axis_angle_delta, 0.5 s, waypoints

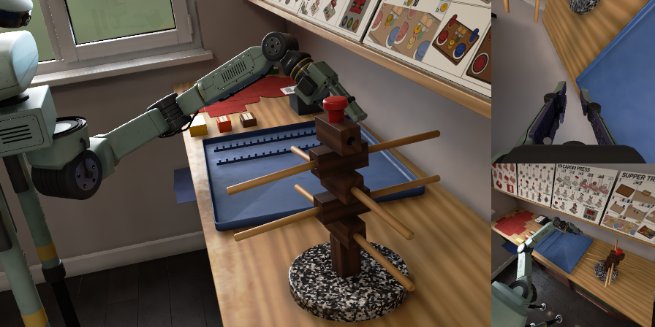R 848 -93 161, 38 -70 -61, -44 44 -78, 24. Base. Camera 384 -1121 564, 19 90 -39, 96 -26 -13

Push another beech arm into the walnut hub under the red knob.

position: 3.6 16.5 -6.6; rotation: 0.28 0.68 0.68 22.4
base: 0.0 0.0 0.0
